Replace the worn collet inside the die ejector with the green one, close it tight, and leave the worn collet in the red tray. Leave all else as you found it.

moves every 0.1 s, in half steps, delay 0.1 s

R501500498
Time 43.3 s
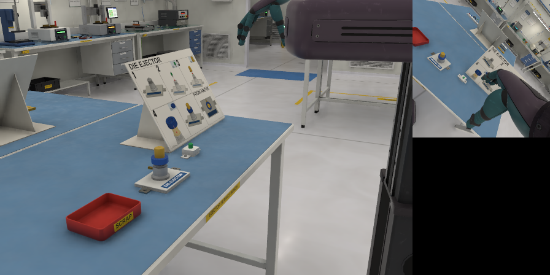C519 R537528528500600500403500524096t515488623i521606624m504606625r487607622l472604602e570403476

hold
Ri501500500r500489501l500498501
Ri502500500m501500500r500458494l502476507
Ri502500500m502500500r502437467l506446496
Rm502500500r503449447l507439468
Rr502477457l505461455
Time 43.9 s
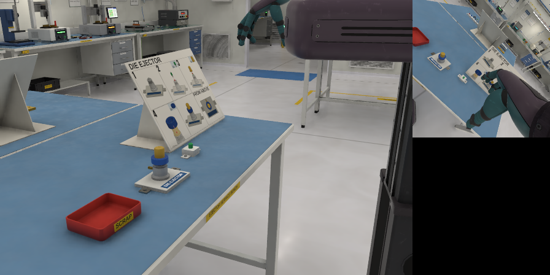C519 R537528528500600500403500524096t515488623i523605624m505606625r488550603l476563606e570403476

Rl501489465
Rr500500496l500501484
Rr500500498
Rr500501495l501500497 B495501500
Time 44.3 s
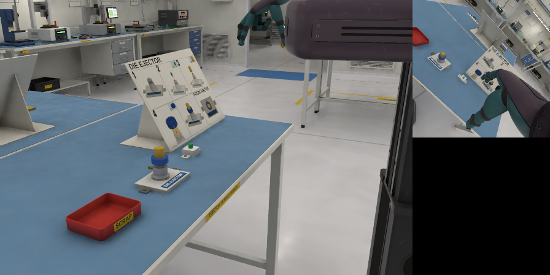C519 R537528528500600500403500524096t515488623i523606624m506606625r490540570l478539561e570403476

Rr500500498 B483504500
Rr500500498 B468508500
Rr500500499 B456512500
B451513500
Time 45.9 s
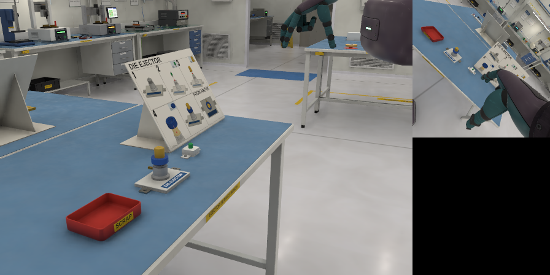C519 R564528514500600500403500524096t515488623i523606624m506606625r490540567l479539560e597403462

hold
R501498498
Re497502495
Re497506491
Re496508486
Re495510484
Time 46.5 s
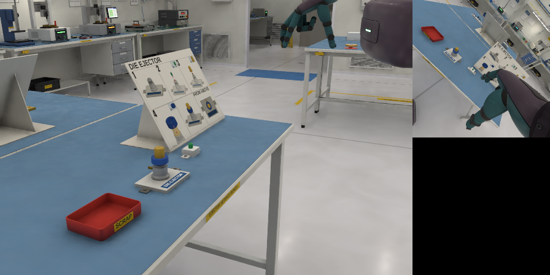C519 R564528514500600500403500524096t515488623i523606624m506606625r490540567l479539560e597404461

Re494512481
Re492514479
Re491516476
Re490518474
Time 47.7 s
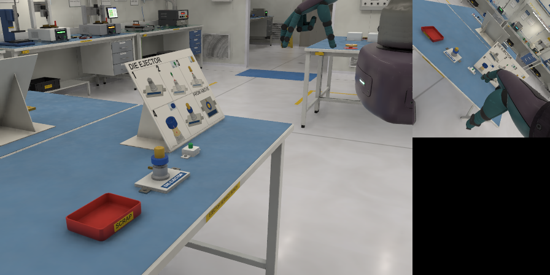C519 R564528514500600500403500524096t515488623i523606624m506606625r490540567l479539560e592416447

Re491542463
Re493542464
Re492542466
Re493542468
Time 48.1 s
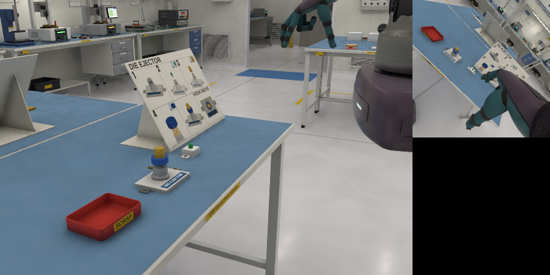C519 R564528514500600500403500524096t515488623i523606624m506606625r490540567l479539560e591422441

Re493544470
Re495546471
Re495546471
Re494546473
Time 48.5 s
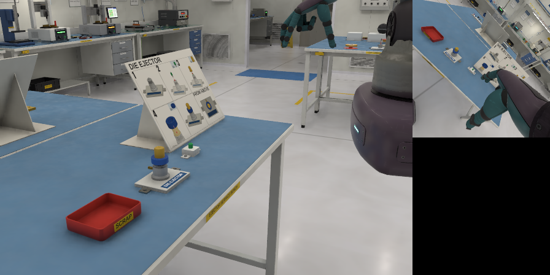C519 R564528513500600500403500524096t515488623i523606624m506606625r490540567l479539560e590430436

Re496546473
Re495548475
Re495550475
Re495552477
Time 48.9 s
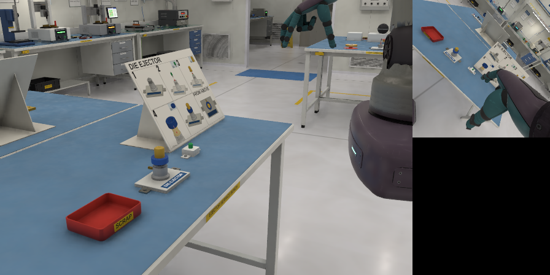C519 R564528513500600500403500524096t515488623i523606624m506606625r490540567l479539560e589437432

Re497552478
Re496552480
Re498552480
Re497552482
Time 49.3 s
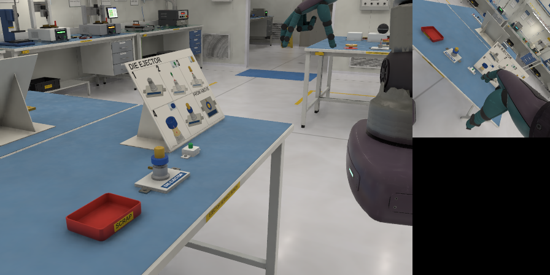C519 R564528513500600500403500524096t515488623i523606624m506606625r490540567l479539560e588446428

Re499548485
Re497542489
Re499536491
Re498532493
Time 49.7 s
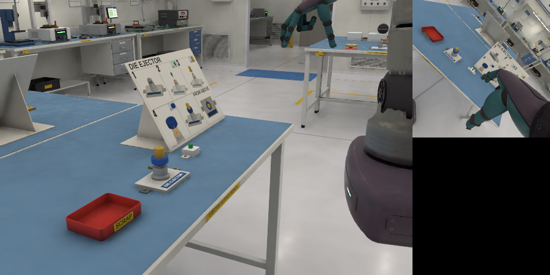C519 R564527513500600500403500524096t515488623i523606624m506606625r490540567l479539560e588453426

Re500528494
R500502500
Re499518496
hold
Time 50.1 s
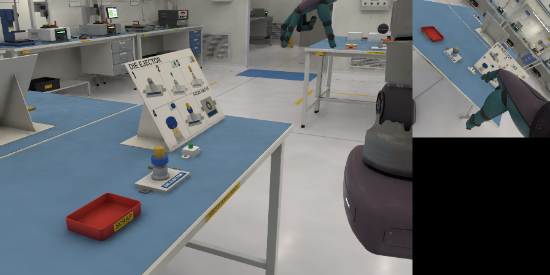C519 R564528514500600500403500524096t515488623i523606624m506606625r490540567l479539560e588457425

R501502498e499514497
hold
hold
hold
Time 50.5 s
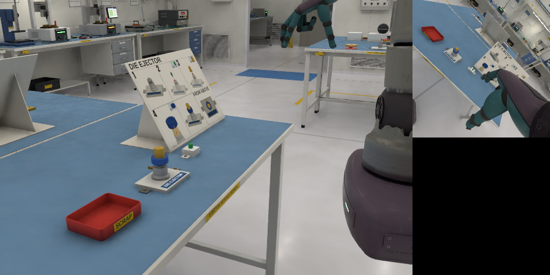C519 R564528513500600500403500524096t515488623i523606624m506606625r490540567l479539560e588459425

hold
R485500495500520500500t500506501i500491501m500493500
R463500490500542500500t500512501i500485501m500488500
R433500480500568500500t500513501i501486501m500488500
R408500472500586500500t500513500i501489500m500488500
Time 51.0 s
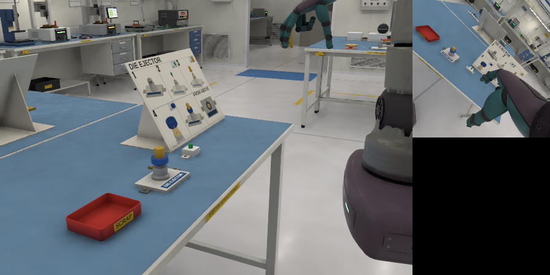C519 R560528513500600499407500537084t515497624i523593626m506597625r490540567l479539560e587458419

R397500469502590501500t500511500i500496500m500489500
R399500469502584501500t500506500i500497500m500495500
R404500473502576501500t500501500i500501500
R409502475502570501500t500507500i500496500m500498500r500500499l500501499
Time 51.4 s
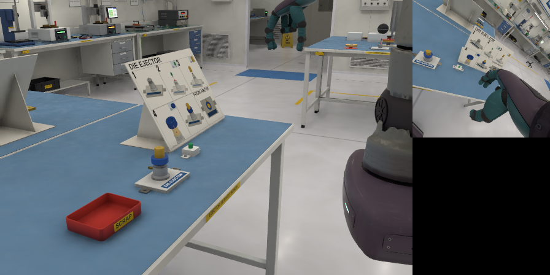C519 R545528508501600498435502576063t515508624i524587626m506587625r490540567l479539560e586458406

R411514477502566501500t500502500i500499500m500498500
R413526478502564501500t500510500i500496500m500495500r500501498l500500498
R414538479502562501500t500498500i500499500m500499500r500501500l500500501
R416542479504562501500r500500501
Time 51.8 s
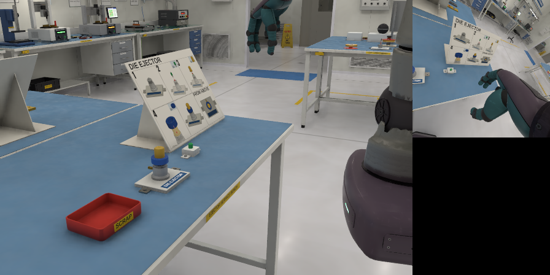C519 R530531504501600498467502594054t515514624i524584626m506583625r490540565l479539558e586458408

R414550479504566501500i500501500
R411560477504568501500e473510624
R408568479504570501500
R398580478504578501500
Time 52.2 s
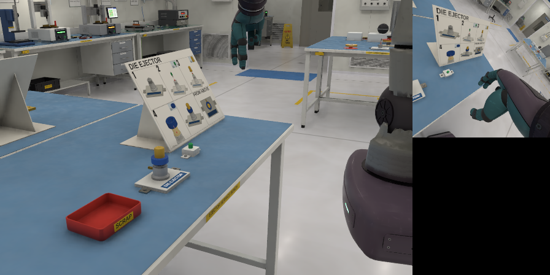C519 R516540500501600498502502600059t515510624i524584626m506584625r490540566l478539560e583459425

R379596471504594501500
R359614463503608499500
R345628458503616499500
R347630455503620497500e274662589
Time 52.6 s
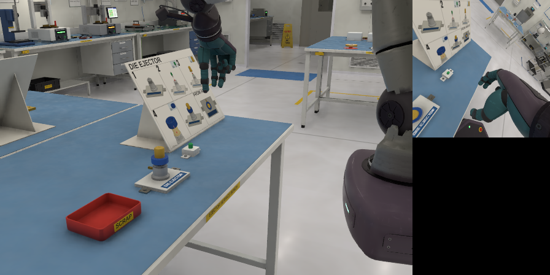C519 R492558495499600499559502580059t515510624i524584626m506584625r490540566l478539560e557472451

R361622455503622497500e291678554
R385604461501616496500e324672519
R417574471501596498500e365638490
R445546480502568501500e411594477
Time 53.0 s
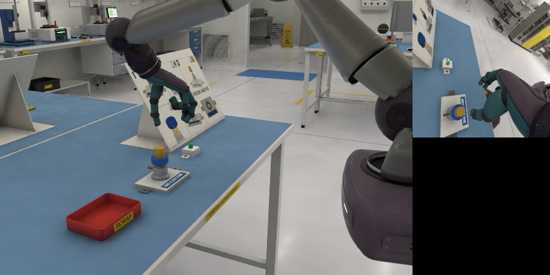C519 R473575490501600500594500534059t515510624i524584626m506584625r490540566l478539560e527499457

R472520489501538503500e451550482
hold
R496500499499506502500
R500500500
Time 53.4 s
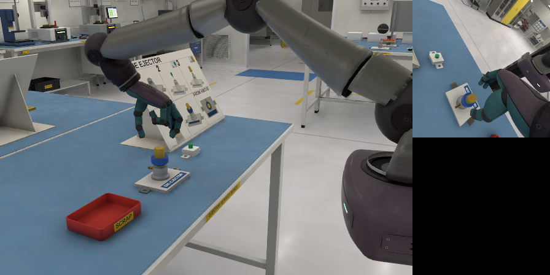C519 R468579488500600500599500512059t515510624i524584626m506584625r490540566l478539560e521505454

hold
R502500501t500504500i500497500m500496500
R506514500t500506500i500498500m500497500r500500499l500500499
R511532499500502500500t500502500e492504491
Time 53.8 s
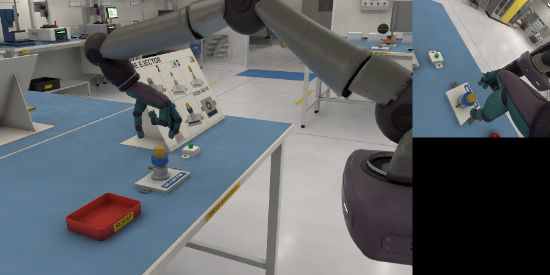C519 R468579488500600500599500511054t515513624i524582626m506582625r490540566l478539560e521505454

R511560499t500507500i500497500m500497500
R507580498t500499500i500498500m500499500l501500500
R504578499t500499500r500500501
R503560499
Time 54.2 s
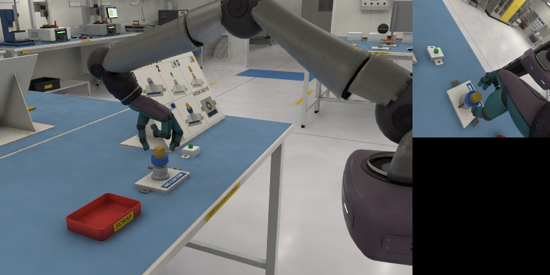C519 R469592488501600500599499510051t515514624i524581626m506580625r490540566l479539559e519508454

R503534499
hold
hold
hold
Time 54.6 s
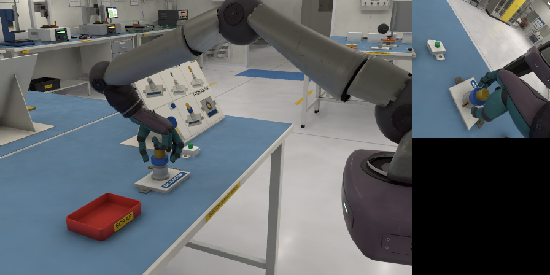C519 R469595488500600500599500510052t515514624i524581626m506580625r490540566l479539559e518510454

R502500501
hold
Rt500505500i500495500m500495500
hold
Ri500495500m500495500
Rt500504500i500494500m500495500
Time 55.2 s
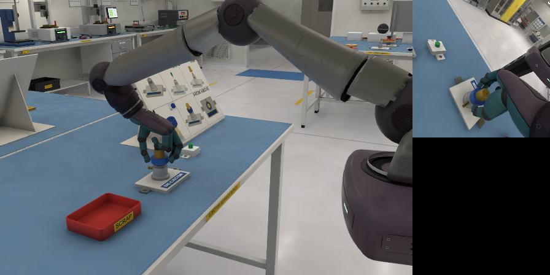C519 R469595488500600500599500510042t515518624i524575626m506575625r490540566l479539559e518510454

Rt500504500i500494500m500495500
Rt499500500i500494500m500499500
Rt501510498i499495498m500495498r500500499
Rt502523494i499489497m500490496r500500497l500500498
Rt503534489i498484495m500484494
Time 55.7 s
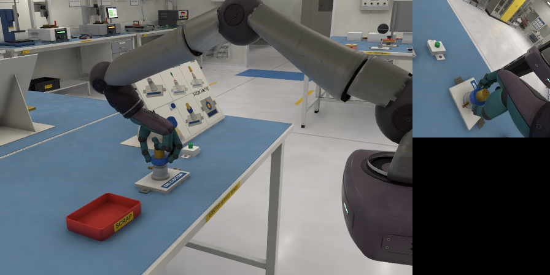C519 R469595488500600500599500510037t515520624i524572625m506573625r490540565l479539559e518510454

Ri498483496r500500497l501500497
R503498499500496500500t503533489i498482495m500483494r500500497
R503496499500488500500r500500497l501501498
R502496501500476500500r500500497l500500498
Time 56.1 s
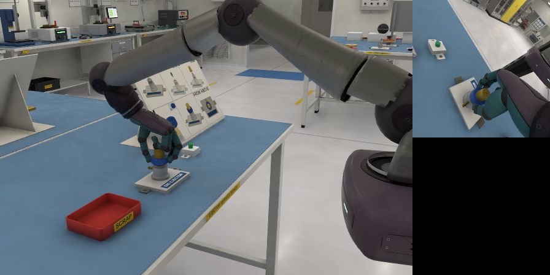C519 R469595488500600500599500512036t516521624i525572625m506572625r490540562l479540556e518510454

R502496501502462501500
R502498501502448501500r500500497l500500498
R501496503502434501500e519454485
R501496503500416500500
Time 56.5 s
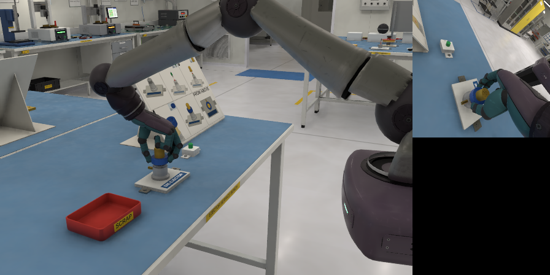C519 R469595487500600500591500541035t520521624i524572625m506571625r490540558l479540553e519504451

R501496504500396500500t496533489i498481495m500485495r500501498l500501498
R499496504500378500500e553420486
R499496502500368500500
R502496501500364500500t502533489i497483496r499502499l500501499
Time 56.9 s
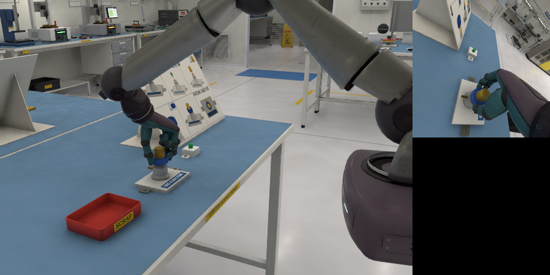C519 R469595488500600500546500589035t512520624i525570625m506572625r490541557l478541551e527492449

R503496499500364500500e575428501
R503496499500364500500t506534489m500484494
R504498499500364500500
R504498499500364500500e577462527
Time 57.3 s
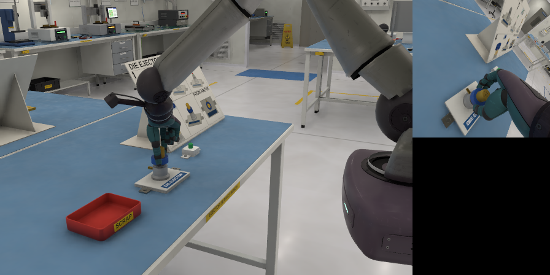C519 R469595488501600500471500596036t514520624i524570625m506571625r490542556l478542551e539482450

R504498499499368502500
R504498499499376502500e577494561
R504498499499392502500e582514585
R504500499499408502500
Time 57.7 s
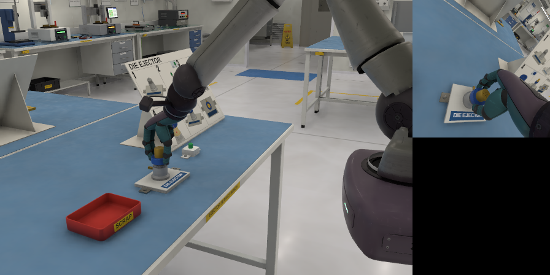C519 R469595488501600500422501562036t515520624i524571626m506572625r490542556l478542551e551479458

R502500501499418502500
R502500501499422502500
R502500501499420502500e624648656
R502498501497418501500
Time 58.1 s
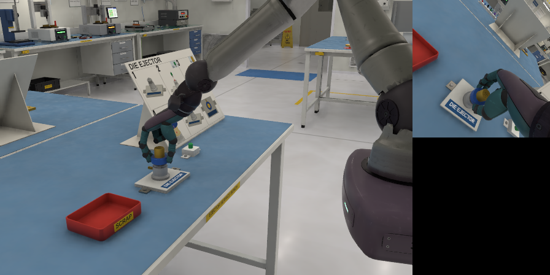C519 R469595487501600501402501521036t515520624i524571626m506572625r490542556l478542551e568493480

R503498503497412501500
R503496503497404501500
R503498503496394501500
R504498501496384501500e473658538
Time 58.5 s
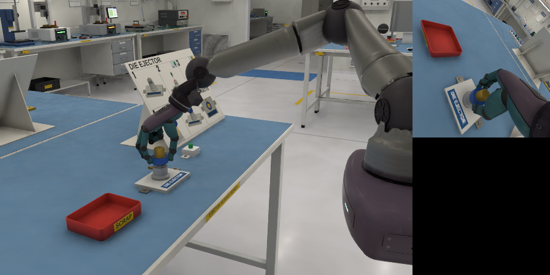C519 R469595488501600502405501469036t516520624i524571626m506571625r490542556l478542551e579521496

R504498501496374501500
R504498501496368501500
R503498499496364501500e376562479
R503498499496362499500
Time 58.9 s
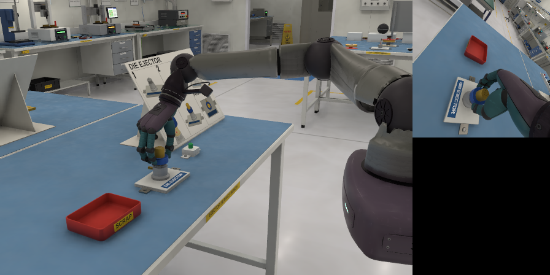C519 R469595488500600501449501414036t517521624i524572626m506572625r490542556l478542551e566538497

R503498499496364499500
R503498499499380497500e365510444
R504498499499402497500
R504498499499436497500t500533489i497481495m500484495r500501500
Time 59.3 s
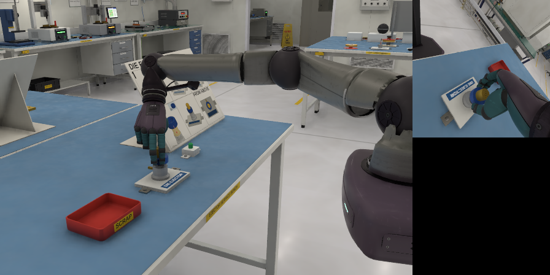C519 R469595488499600501515501401036t517521624i524572626m506572625r490542556l478542551e545540489

hold
hold
hold
hold
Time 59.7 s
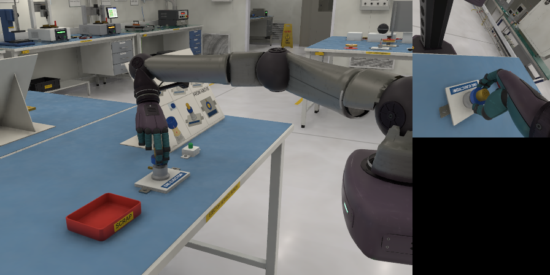C519 R469595488500600500529500404036t515521624i524572626m506573625r490543556l478542551e541540487

hold
Rt501519495i499490497m500490497
R503498499500506500500t500502500i500499500m500499500
R503498499500522500500t500498500i500502500m500502500
R502498501500544500500t500496500i500504500m500504500
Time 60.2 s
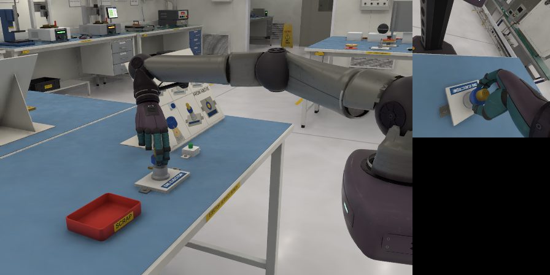C519 R469595488500600500526500403039t514519625i525573626m506574626r490543556l478542551e542540487

R502500501500580500500t501493500i499507500m500507500r500499502l500499501e583508542
R501498498500610500500t501494500i499506500m500507500r500498503l500498504
R503498499499632502500t500498500i499503500m500502500r500497504l500499503
R503494497499642502500i500499500m500499500r500499506l501499505e652474543
